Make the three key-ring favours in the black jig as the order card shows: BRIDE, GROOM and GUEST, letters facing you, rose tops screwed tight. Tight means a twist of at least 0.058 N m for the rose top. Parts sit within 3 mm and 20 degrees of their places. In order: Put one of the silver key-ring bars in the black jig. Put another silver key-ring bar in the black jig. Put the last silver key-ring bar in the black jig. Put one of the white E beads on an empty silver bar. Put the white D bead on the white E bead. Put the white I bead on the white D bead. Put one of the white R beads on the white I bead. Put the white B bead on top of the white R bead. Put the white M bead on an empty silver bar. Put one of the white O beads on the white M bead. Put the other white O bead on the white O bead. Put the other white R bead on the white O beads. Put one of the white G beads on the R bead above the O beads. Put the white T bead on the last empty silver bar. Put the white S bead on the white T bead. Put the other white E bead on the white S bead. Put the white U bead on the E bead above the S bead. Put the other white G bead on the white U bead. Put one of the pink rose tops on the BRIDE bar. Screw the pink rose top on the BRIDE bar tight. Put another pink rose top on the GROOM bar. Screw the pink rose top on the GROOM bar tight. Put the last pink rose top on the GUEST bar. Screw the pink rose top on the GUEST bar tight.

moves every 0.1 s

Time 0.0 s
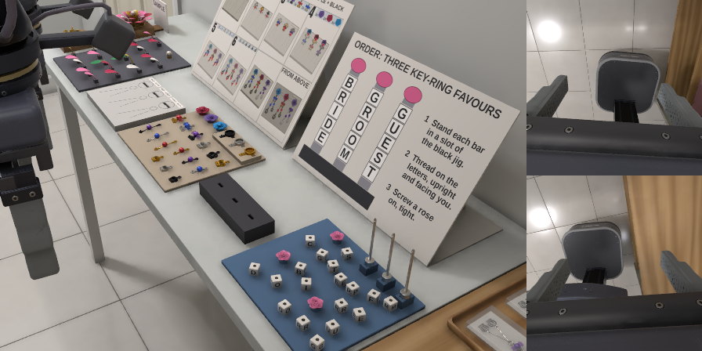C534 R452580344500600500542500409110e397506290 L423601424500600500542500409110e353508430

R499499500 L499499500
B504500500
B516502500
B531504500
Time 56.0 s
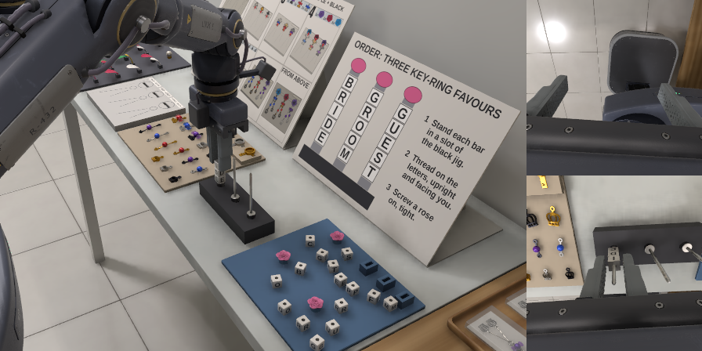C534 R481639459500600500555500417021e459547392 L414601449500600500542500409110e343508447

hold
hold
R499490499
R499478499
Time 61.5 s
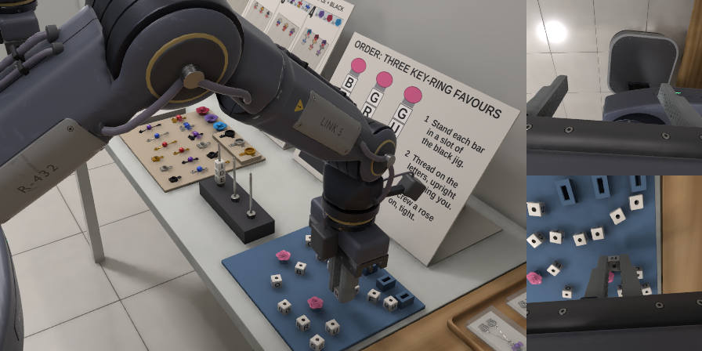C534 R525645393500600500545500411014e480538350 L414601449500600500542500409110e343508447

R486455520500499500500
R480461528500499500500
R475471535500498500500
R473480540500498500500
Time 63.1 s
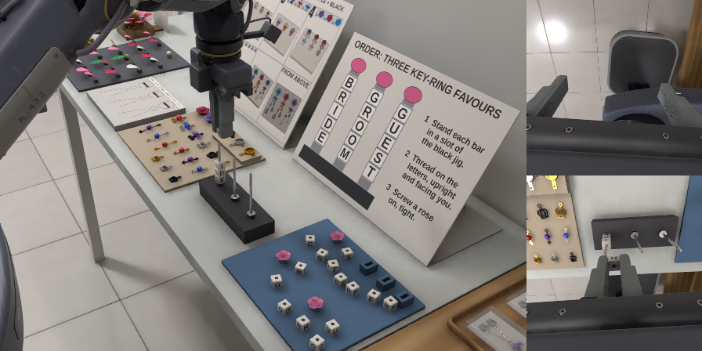C534 R483622457500600500555500416014e458539387 L414601449500600500542500409110e343508447

R495498506e497503505
Re500502502
hold
hold
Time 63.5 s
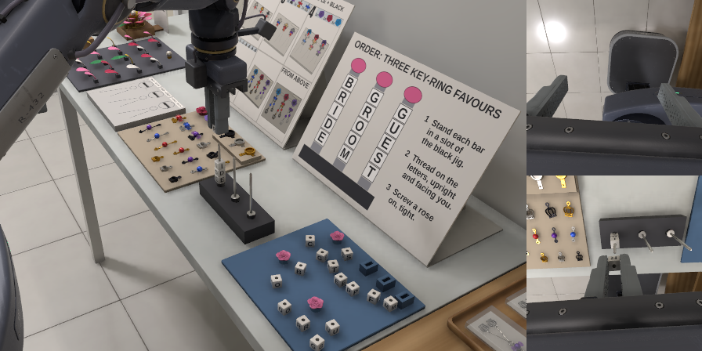C534 R481621459499600500555501417014e457540388 L414601449500600500542500409110e343509447

hold
hold
hold
R500499498
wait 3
R499506498
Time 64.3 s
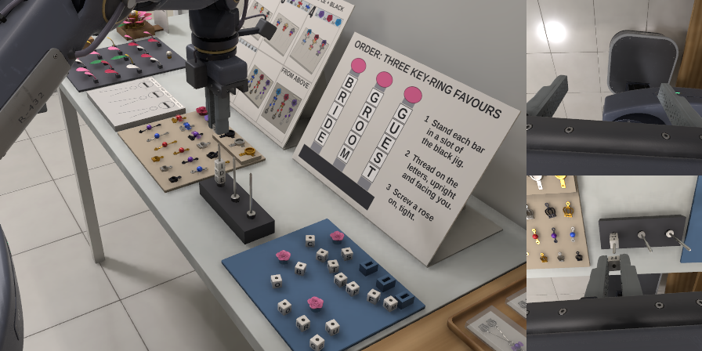C534 R481621459500600500555501417014e457539388 L414601449500600500542500409110e343508447

R499512498499500499500
R500514499
R499511499
R499512499501500500500
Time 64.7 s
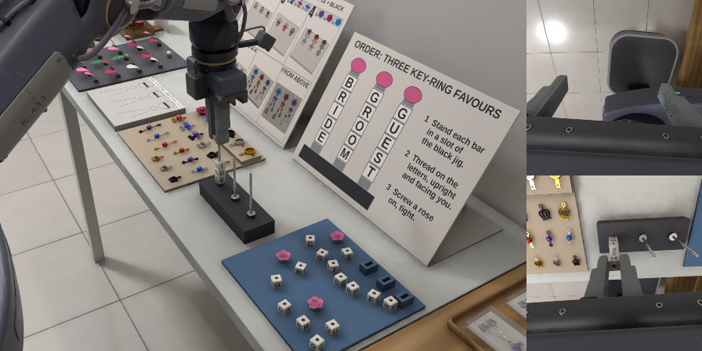C534 R481627459500600499555499417014e457542390 L414601449500600500542500409110e343508447

R500514499
R500515498
R500514498
R499510499
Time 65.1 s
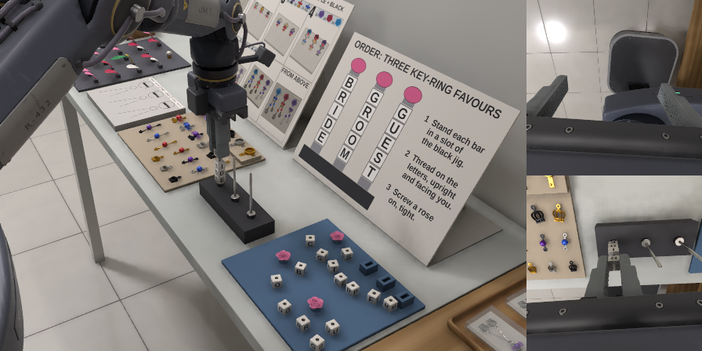C534 R481633459500600500555500417014e458544390 L414601449500600500542500409110e343508447

R499507499500500500514
R499503499500500500507
R500500499
hold
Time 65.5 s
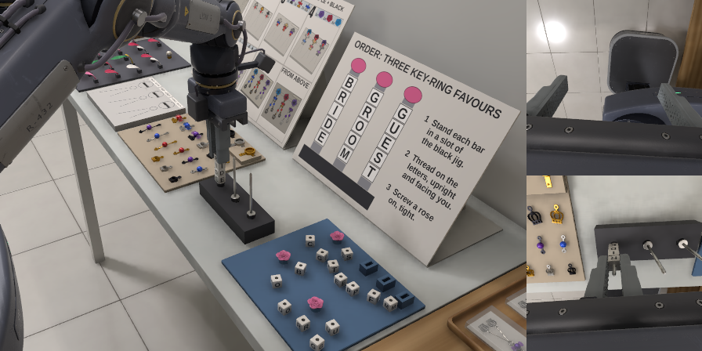C534 R481635459500600500555500417020e458545391 L414601449500600500542500409110e343508447

hold
hold
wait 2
R499489499
R499477499
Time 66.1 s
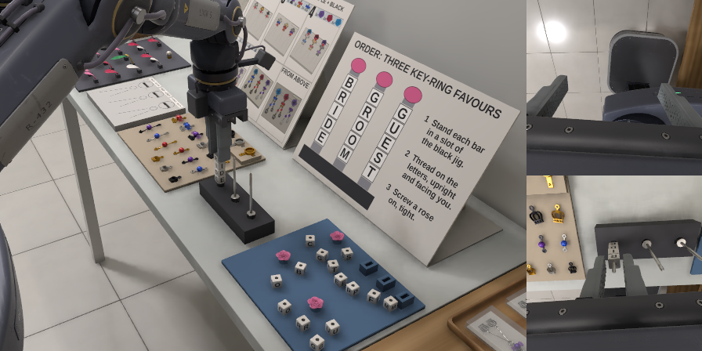C534 R481632459500600500555500417021e458544391 L414601449500600500542500409110e343509447

R500462498
R502455495500502500500
R512468480500511500500
R522489464500521500500
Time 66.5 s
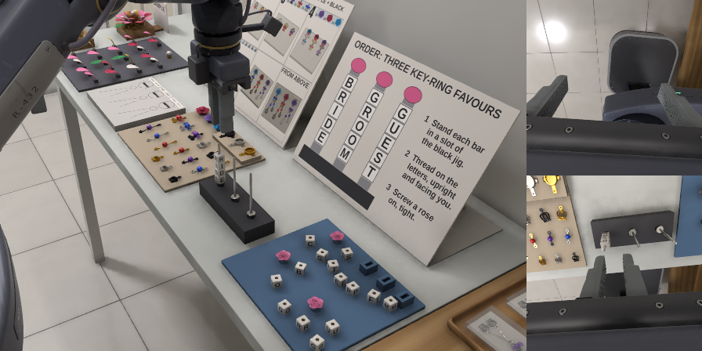C534 R483618456501600500550500413021e457536386 L414601449500600500542500409110e343508447

R529501454500526501500
R529505453500527501500
R530508452500528500500
R529509453500527500500
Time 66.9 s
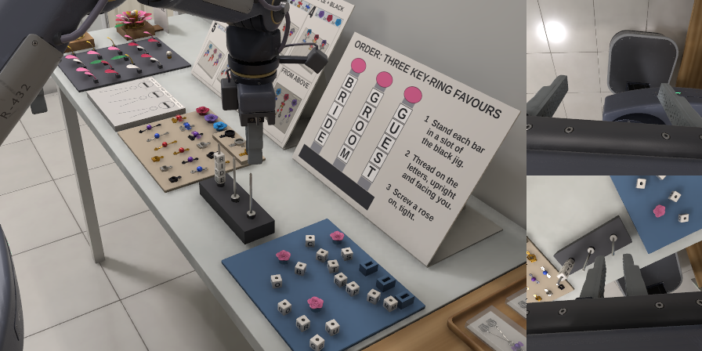C534 R498621434500600500506500400021e461530374 L414601449500600500542500409110e343508447

R529512453500527500500e512495477
R527516456500526500500
R525525459499524500500
R521533466499520500500
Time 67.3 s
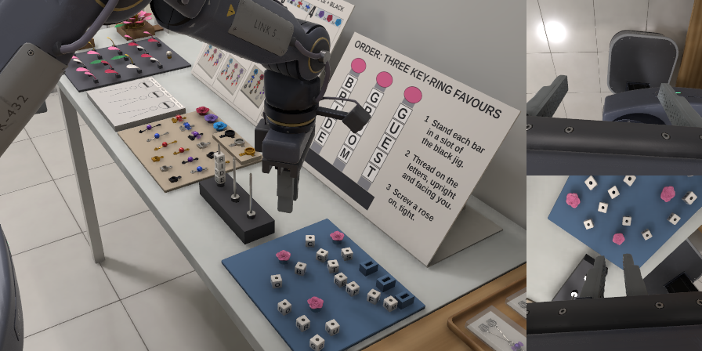C534 R509630416500600500469500405021e466529366 L414601449500600500542500409110e343509447

R516539475500514500500
R509539484500509499500
R504531491
R501519497500501500500
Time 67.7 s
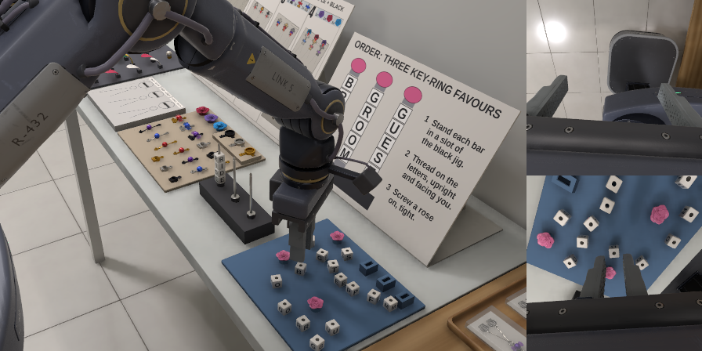C534 R513645410500600500458500409021e471535367 L414601449500600500542500409110e343509447

R500508498
R499502499
hold
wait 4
R499499500
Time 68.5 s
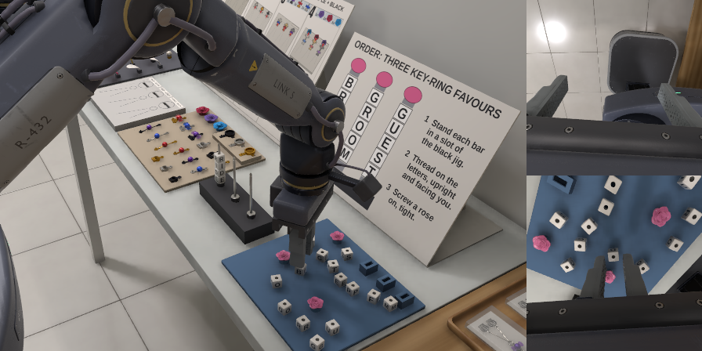C534 R513647410500600500458500409021e472537367 L414601449500600500542500409110e343509447

hold
hold
hold
R500506500
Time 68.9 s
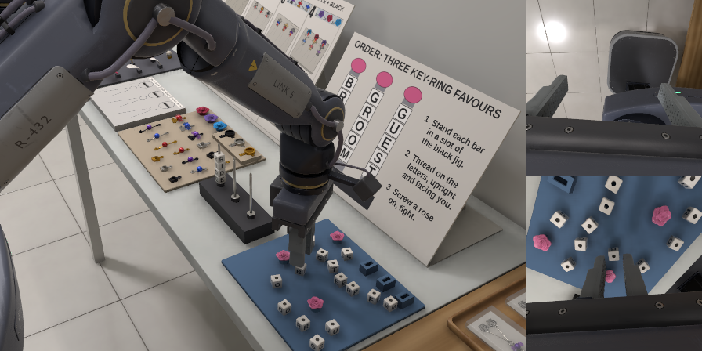C534 R513647410500600500458500409021e472537367 L414601449500600500542500409110e343509447

R500513500
R500515499
R500511499
R500506499
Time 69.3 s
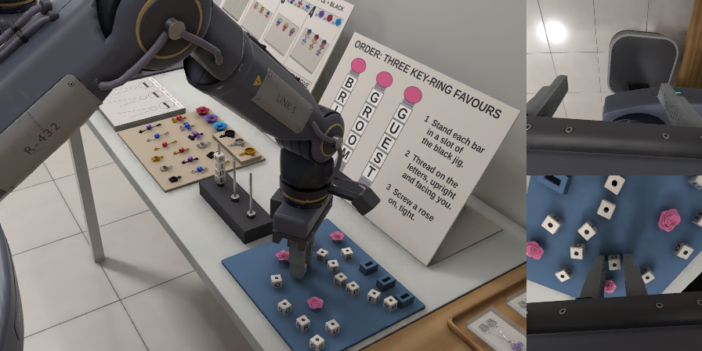C534 R513653410500600500458499409021e474540369 L414601449500600500542500409110e343509447

hold
R499499499
R499499499500500499487
hold
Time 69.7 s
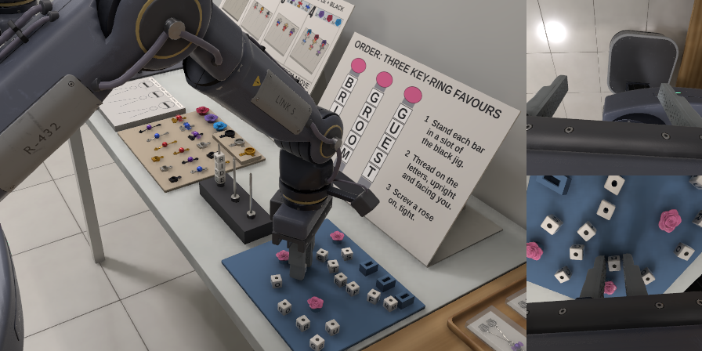C534 R513653410500600500458500409021e474540369 L414601449500600500542500409110e343509447

hold
hold
hold
hold
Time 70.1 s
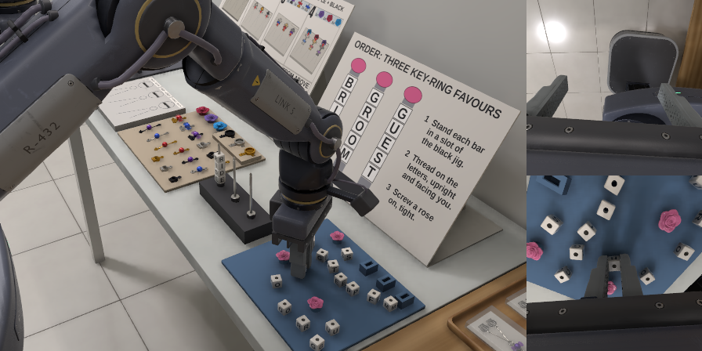C534 R513653410500600500458500409014e474540369 L414601449500600500542500409110e343509447

hold
hold
R499490500501499500500
R498479501
R495465505500496501500
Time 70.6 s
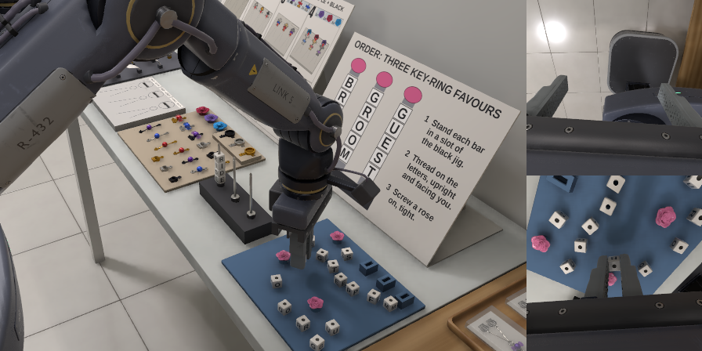C534 R513647411500600500459500409014e472537368 L414601449500600500542500409110e343509447

R492456511499492501500
R487454520500487500500
R480461528500483500500
R476470536500478500500
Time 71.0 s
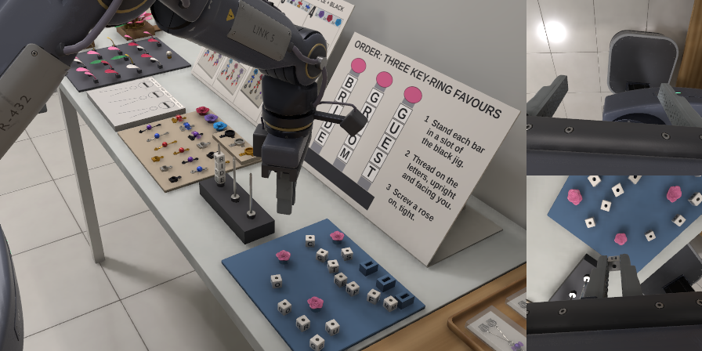C534 R508631419500600500476500403014e466530367 L414601449500600500542500409110e343509447

R473480540500475500500
R472487542500473500500
R470492544500472500500
R470494544500473500500
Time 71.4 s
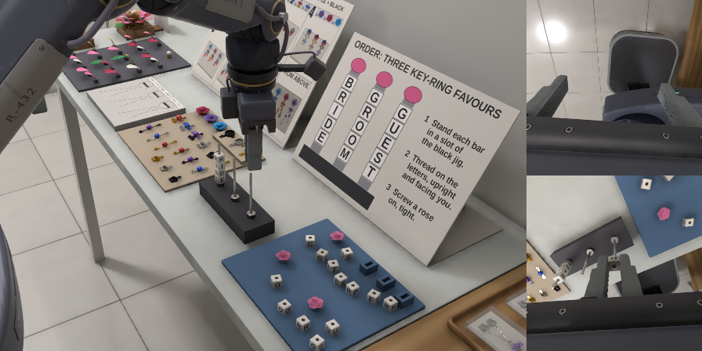C534 R494624440500600500521500402014e462532375 L414601449500600500542500409110e343509447

R470494543500473500500
R472494541501474500500
R476495535501477500500
R482496526501483500500
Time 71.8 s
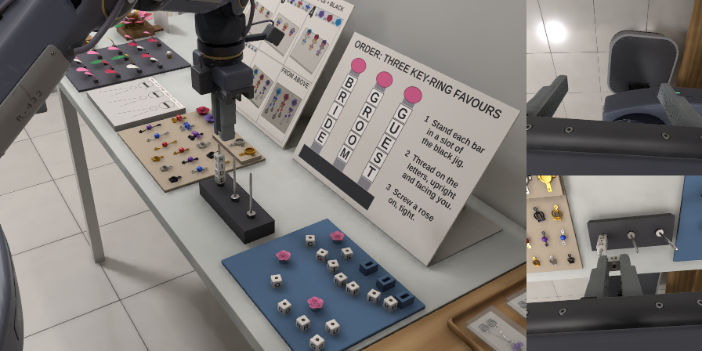C534 R483622457500600500555500416014e458538386 L414601449500600500542500409110e343509447

R489497515500490500500
R496498506
hold
R499499499501500500500
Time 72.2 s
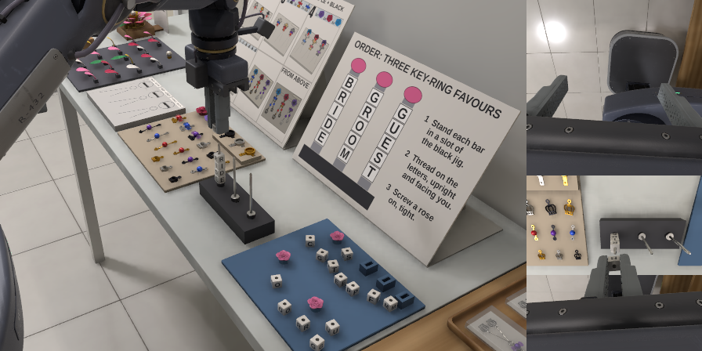C534 R481622460500600500559500420014e457540389 L414601449500600500542500409110e343509447

hold
hold
R501506498
R501512498
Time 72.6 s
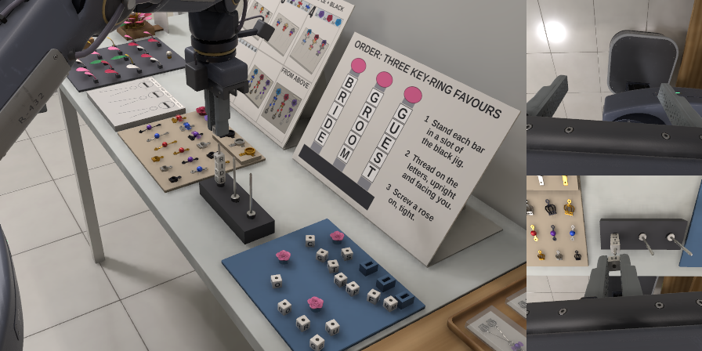C534 R481623459500600500559500420014e457540389 L414601449500600500542500409110e343509447

R500513498
R500511498
R500512498e505506502
R500513498e505507502
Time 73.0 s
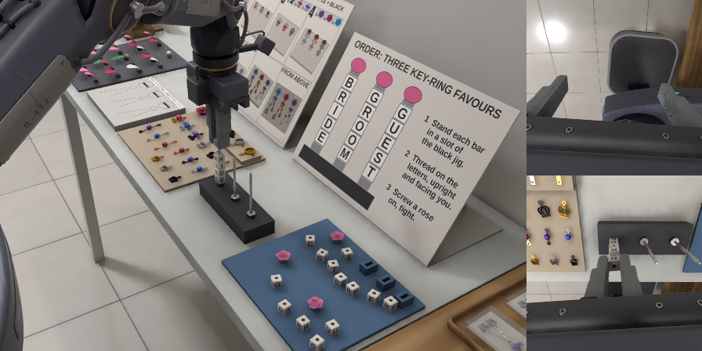C534 R481628459500600500559500420014e458542389 L414601449500600500542500409110e343508447

R499510499e503506502
R499506499500500499514
R500503499500500500505
R500500499500500500500
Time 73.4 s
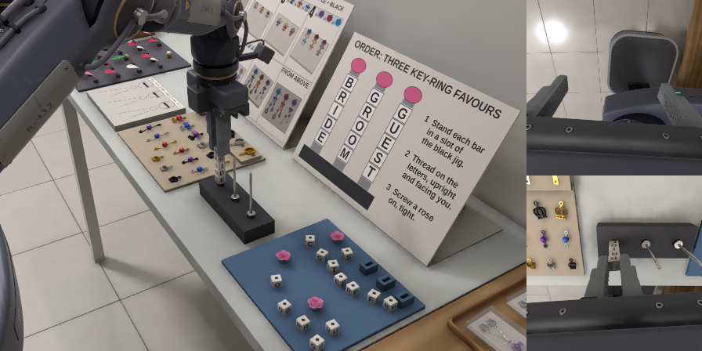C534 R481632459500600500559500420014e459544390 L414601449500600500542500409110e343509447

hold
hold
hold
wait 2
R499490499
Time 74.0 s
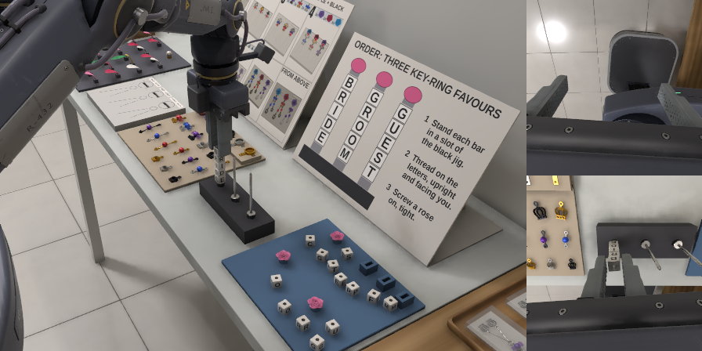C534 R481631459500600500559500420019e459544390 L414601449500600500542500409110e343509447

R500479497
R507470491500505500500
R515469482500510500500
R524485472500516500500
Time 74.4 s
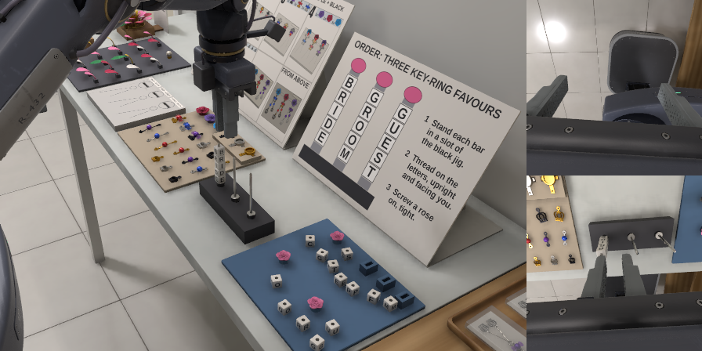C534 R486620454500600500551500414019e459538386 L414601449500600500542500409110e343509447

R530506464500521500500
R534517460500522500500
R533517461500522500500
R533517460500523500500
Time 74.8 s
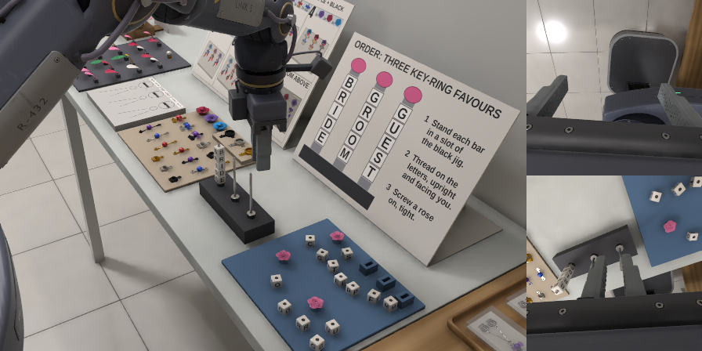C534 R498626440500600500524500403019e464535377 L414601449500600500542500409110e343509447

R534517460500523500500
R534518460500523500500
R533518461500522500500
R534517461500522500500
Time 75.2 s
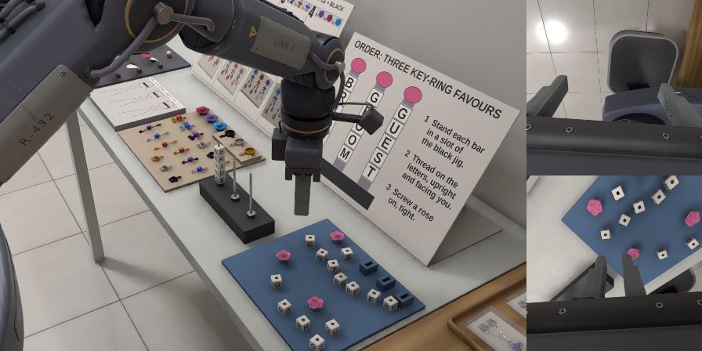C534 R515635421500600500486500401019e470537370 L414601449500600500542500409110e343509447

R533517462500522500500
R534518460500523499500
R533518461500523499500
R532516463500521500500
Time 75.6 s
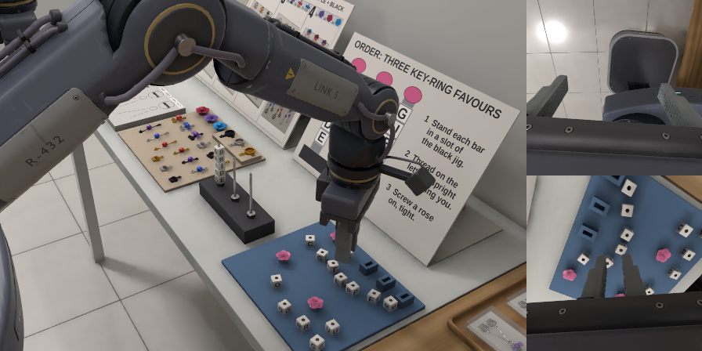C534 R528642407500600500457500410019e477541365 L414601449500600500542500409110e343509447

R527514469500518500500
R520510477500514499500
R511506486500508499500
R505502492500504500500
